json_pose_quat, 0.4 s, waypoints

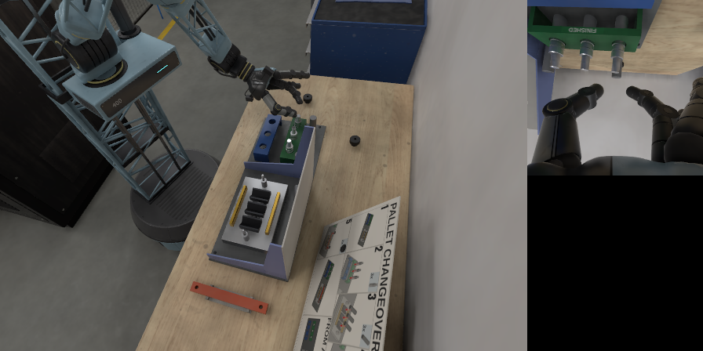R 631 306 142, 81 22 -55, -28 96 -3, 39, tips 0 -32 176, 30 124 157, 0 30 178, -30 124 157. Camera 1067 -304 849, -41 38 -83, 79 61 -11
{"arm": {"position": [0.631, 0.306, 0.142], "rotation": [0.474, -0.133, 0.869, 0.053], "gripper": 0.039, "thumb": [0.000, -0.032, 0.176], "index": [0.030, 0.124, 0.157], "middle": [0.000, 0.030, 0.178], "ring": [-0.030, 0.124, 0.157]}}

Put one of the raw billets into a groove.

{"arm": {"position": [0.686, 0.325, 0.096], "rotation": [0.421, -0.149, 0.893, 0.066], "thumb": [0.000, -0.033, 0.176], "index": [0.030, 0.125, 0.157], "middle": [0.000, 0.030, 0.177], "ring": [-0.030, 0.125, 0.157]}}
